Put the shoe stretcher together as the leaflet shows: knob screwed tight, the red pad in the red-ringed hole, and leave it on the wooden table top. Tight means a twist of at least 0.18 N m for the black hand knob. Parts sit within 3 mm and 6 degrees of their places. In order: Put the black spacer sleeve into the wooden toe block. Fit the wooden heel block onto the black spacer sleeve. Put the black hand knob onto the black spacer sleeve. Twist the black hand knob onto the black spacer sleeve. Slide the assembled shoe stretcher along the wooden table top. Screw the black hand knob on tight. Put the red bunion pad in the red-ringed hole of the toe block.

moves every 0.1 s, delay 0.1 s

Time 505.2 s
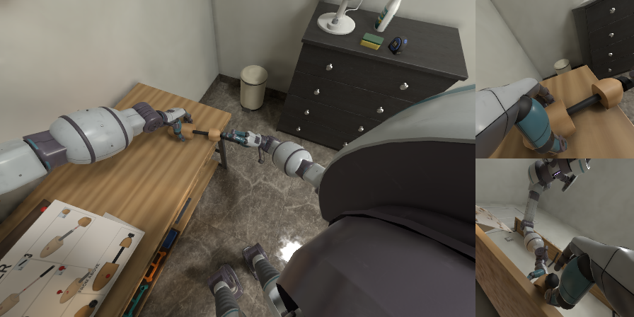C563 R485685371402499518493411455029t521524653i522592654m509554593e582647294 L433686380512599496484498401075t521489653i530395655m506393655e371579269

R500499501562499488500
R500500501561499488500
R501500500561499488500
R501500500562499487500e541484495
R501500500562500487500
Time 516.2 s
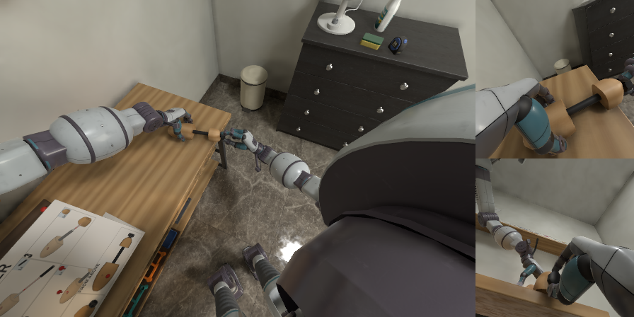C563 R482684371402499518503401512013t521535653i523582654m509556579e582651284 L433685380512599496484498401075t521489653i530395655m506393655e371579269

R502502501t498500500i503500500
Rt498500500i501500500
R502501501499500499500t499499500i501499500
Ri500499500
Rt499498499i500500499
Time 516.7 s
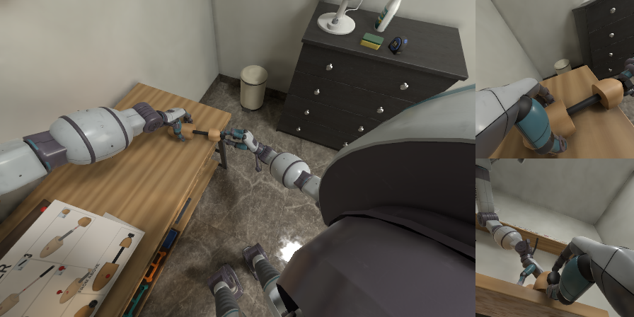C563 R483685371402500518503401513017t521533653i526585655m509556579e582651284 L433685380512599497484499401075t521489653i530395655m506393655e371579269

Rt499493499i498504499m500499503
Rt500491500i497508499m500498508
R500500500t501494500i497508499m500498509
Ri497504500m500500509
Ri499499500
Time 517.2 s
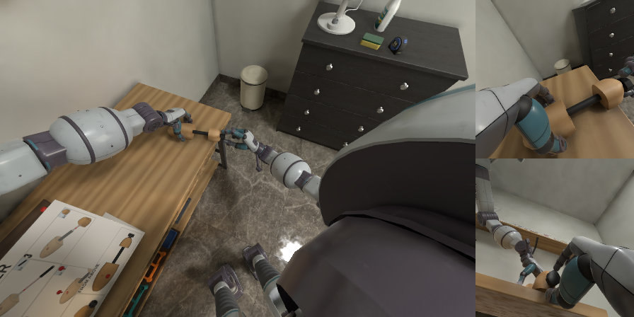C563 R483685371402500518502401513028t521525653i523593654m509554586e582651283 L433686380512599497484499401075t521489653i530395655m506393655e371579269

Rt500500501m500501504
Ri500498500
R501499500
R505499499
R510499498
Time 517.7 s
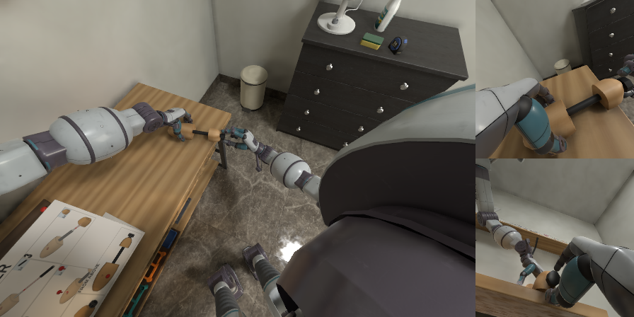C563 R483685371402500518502401513028t521524654i522592654m509555592e583651283 L433686380512599497484499401075t521489653i530395655m506393655e371579269

R511499498501500500500 L498500500
R509499499503500500500 L494500500t503460493
R508498500506499499500 L487500500500499500500
R510496500510499498500 L482500501
R512492501517498497500 L475500501500498500500
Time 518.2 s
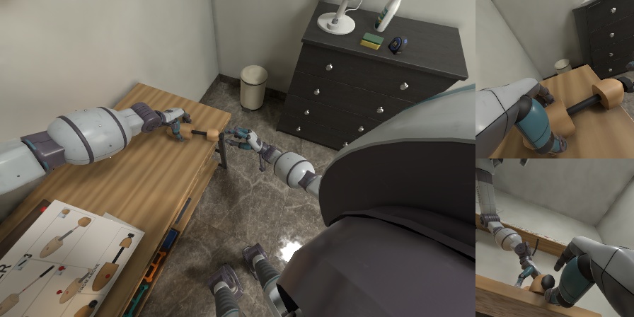C563 R488684371402500518502400509028t521524654i522592654m509555592e585650283 L431685380512599497484499401075t521489653i530395655m506393655e370579268

R513489500525498496500 L470500502500497500500
R510485501533499494500 L464500502500497500500
R506484500540499493500 L462500502500497500500e492490495
R503482500545499492500 L460500501500497500500
R502481500547499492500 L459500501500497500500
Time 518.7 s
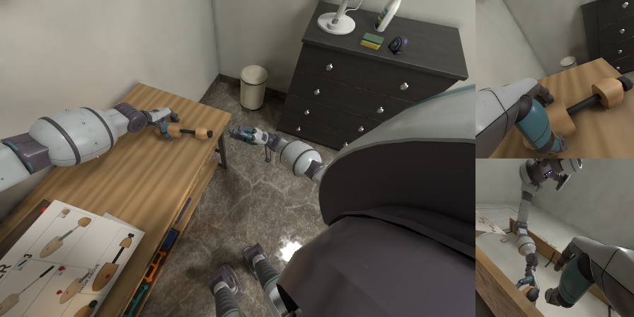C563 R493678371401500517494407463028t521525654i522592654m509555592e591645291 L416685381512599498488499401075t522489653i530395655m506393655e367576265

R501480500548499492500 L458501500500497500500
R500480500548499492500 L459501497500497500500
R500481500548500491500 L460501493500496500500e491496488
R500482500548500491500 L460501490500496500500
R499482500547500491500e529483500 L459501488500496501500
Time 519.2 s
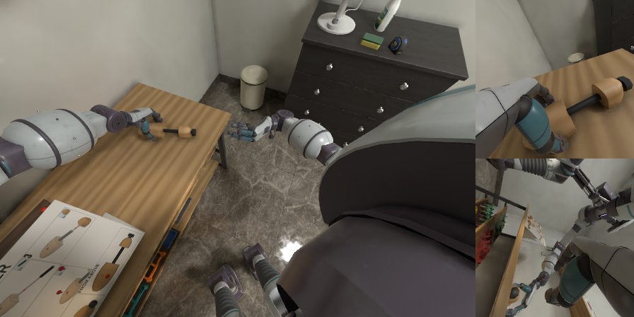C563 R494669370401499517484467407028t521525654i522592654m509555592e603637298 L395685380513599498494499400075t522489653i530395655m506393655e362573260

R498483500547499491500 L460501486500497501500
R498483501547500491500 L461501485500497500500
R498483501547500492500 L463501486500497500500
R498484500545500492500 L467501488500497500500e492499486
R498485500544500492500 L471501489e494498489
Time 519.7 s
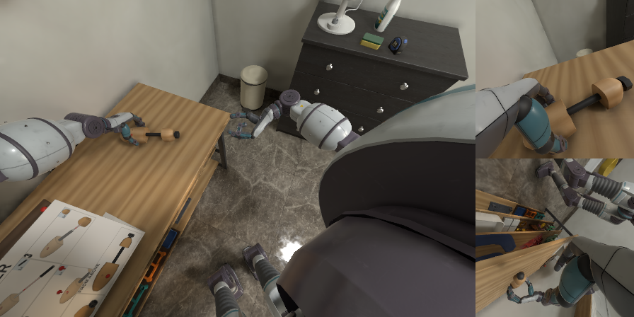C563 R493661371401499516485549414028t521525654i522592654m509555592e618628297 L376685373512599499500499400075t522489653i530395655m506393655e357573251

R498487501539501493500e520490487 L477501492500498500500e495499491
R497490500533501495500 L483501494
R498493500524501496500 L490501496
R498494501516501497500 L493501497
R499498501508501498500
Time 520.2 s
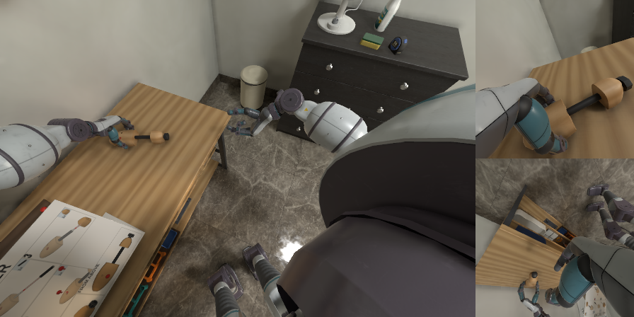C563 R492654371401498515493592461028t521525654i522592654m509555592e627623291 L365685369512599499503499400075t522489653i530395655m506393655e355573247

L498501500
hold
Lt500460493
hold
Lt500468495i500520498m500512499
Lt500488500i500508500m500505500
Lt501500500i500499500m500499500
Lt500501500
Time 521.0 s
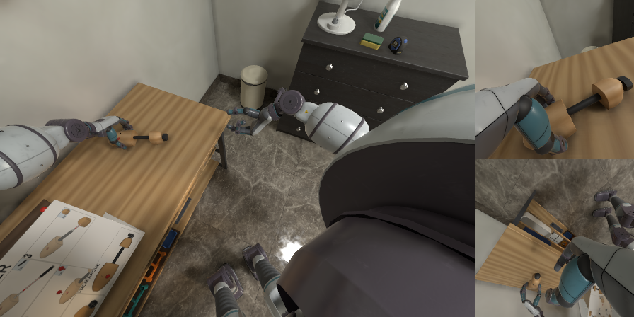C563 R492654371401499516494595468028t521525654i522592654m509555592e628622291 L364685369512599500503499400077t522491653i530394655m506393655e354573246

L500501500i500499500m500499500
Lt499500500m500499500
Lt500502500i500498500m500498500
Lt500506500i500494500m500494500
Lt499510500i499489500m500491500
Li499490500m500489500
Lt499504500i499495499m500492499
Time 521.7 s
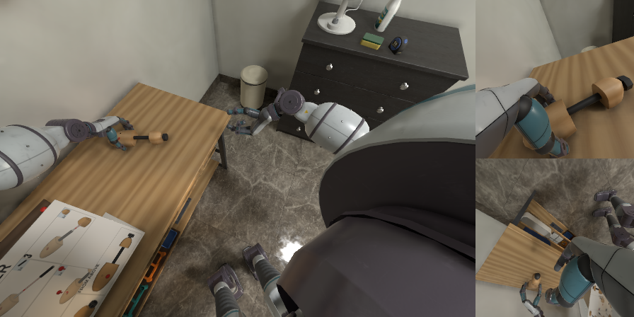C563 R492654371401499516494595468028t521525654i522592654m509555592e628622290 L364685369512599500503499400092t522498653i530386655m506385655e355573246

Li500500499m500497499
Lt500499500i500502500m500501500
Lt500499500m500503500
L500500500500499500500m500503500
Lm500503500
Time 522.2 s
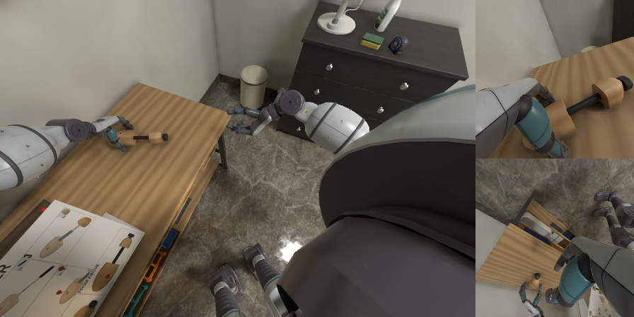C563 R492654371401499516494595468028t521525654i522592654m509555592e628622290 L364685369512599500503499400099t521501653i530383655m506380654e355573246

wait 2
Lm500501500
hold
L500499500
L500497500
L500494500
L500486500
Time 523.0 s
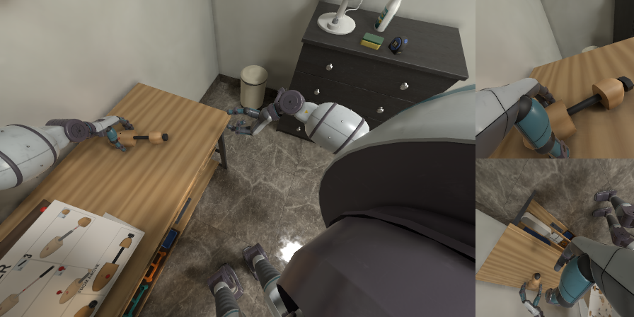C563 R492654371401499516494595468028t521525654i522592654m509555592e628622290 L364685369512599500504499400098t521501653i530383655m506383654e354572246

L500477500
L500469500
L501467499e493478495
L500471500
L500478501
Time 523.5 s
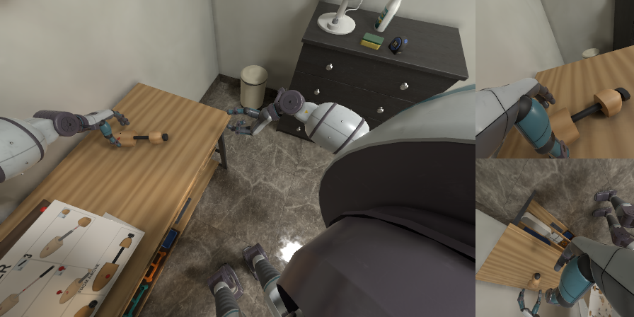C563 R492654371401499516494595468028t521525654i522592654m509555592e628622291 L364673369512599500504499400098t521501653i530383655m506383654e351565243

R500501499500500500500 L501492499499501500500
hold
L499498501
hold
hold
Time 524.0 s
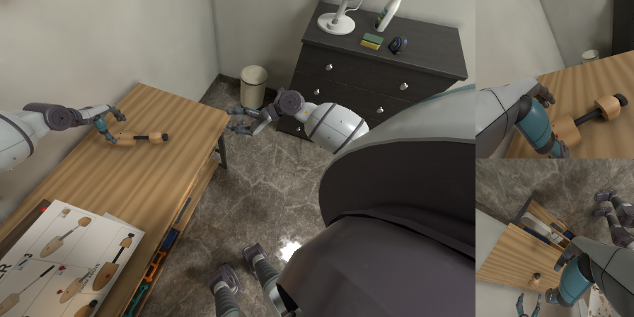C563 R491654371401499516494595468028t521525654i522592654m509555592e628622290 L364668369512599499503499400098t521501653i530383655m506383654e350562243

Lt500501500i499499500m500506499
Lt500505500i497495500m500527492
Lt500509500i494490499m501554468
Lt500510499i493490498m503552448
Lt500507499m505531455
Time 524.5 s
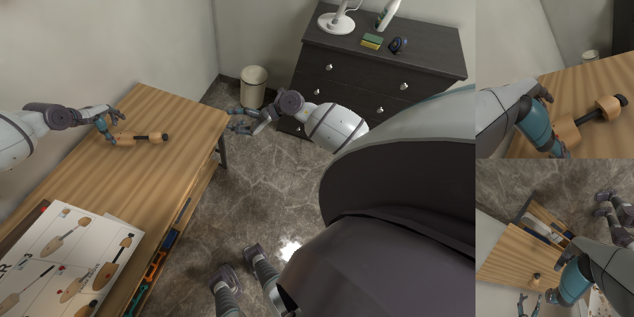C563 R491654371401499516494595468028t521525654i522592654m509555592e628622290 L364667369512599499503499400087t521509653i525374654m504428634e350562243

Li498498499m502507474
Lm500502489
Lm500501494
hold
hold
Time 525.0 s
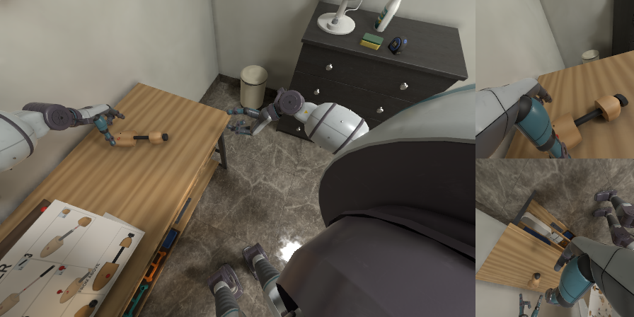C563 R491654371401499516494595468028t521525654i522592654m509555592e628622290 L364667369512599499503499400084t521513652i522373653m509446594e350562243

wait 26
L500500499t501496501i500501500
L496499495500499500500t501492501i500504501
L491497490500498500500t500490501i499506501
R500500500 L483494482500497501500t500489501i500506500
L477492475500497501500t500489500i500506499e489489476
L471490468499496502500t500489500i500503498e487486469
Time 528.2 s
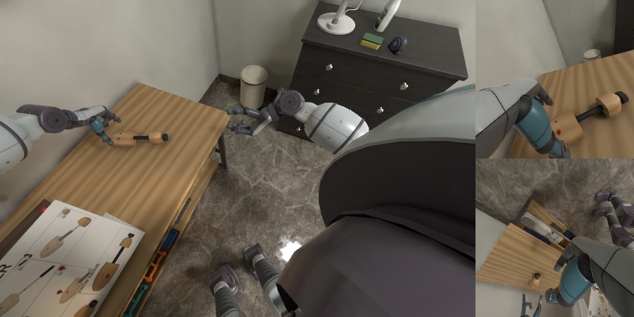C563 R491654371401499516494595468028t521525654i522592654m509555592e628622290 L361666365512599500505499400067t522503653i522385657m509446593e348561238

L467489463499495502500t500489500e487486464
L465490459499495502500t500490500i500503499e487488459
L465490457500495502500t500490500i500507500e489488458
L467494455499494502500t500491500i500510500e491490457
L467492455499494502500t500491500i500511500e493490456
